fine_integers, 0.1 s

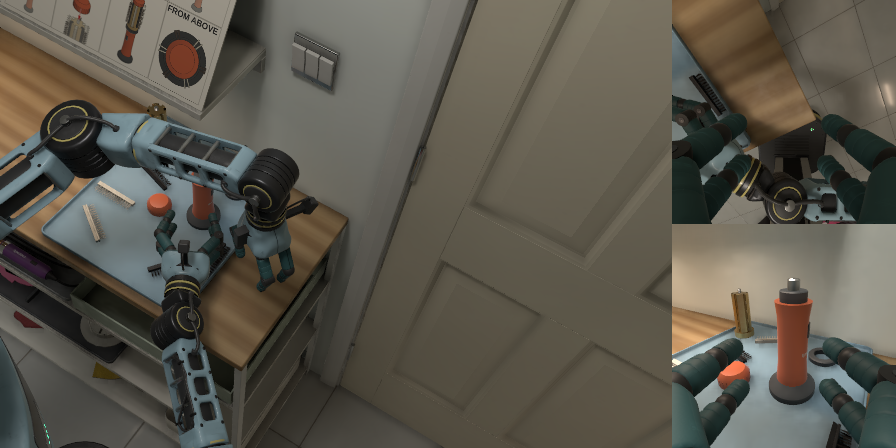R 479 242 97, 53 85 -8, 85 -53 0, 59, tips 19 -38 131, 19 37 131, -19 37 131, -19 -37 131. L 515 54 206, 0 0 -100, 0 -100 0, 55, tips 19 36 131, 19 -36 131, -19 -35 131, -19 36 131. Base. Camera 178 -460 1213, 40 42 -81, 84 -53 13
47936,24220,9664,-16845,-9381,-15500,5881,1858,-3818,13105,1857,3682,13124,-1857,3685,13123,-1857,-3658,13120,51489,5435,20584,-31404,-2,30,5505,1856,3568,13138,1857,-3557,13146,-1857,-3494,13145,-1857,3562,13144,0,0,0

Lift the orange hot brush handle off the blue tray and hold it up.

49292,25514,9273,-16868,-9377,-15511,6192,1858,-3920,13109,1857,3897,13131,-1857,3900,13130,-1857,-3872,13128,51486,5442,20584,-31406,-2,44,5613,1856,3602,13141,1857,-3636,13149,-1857,-3565,13149,-1857,3641,13147,3,-15,-2
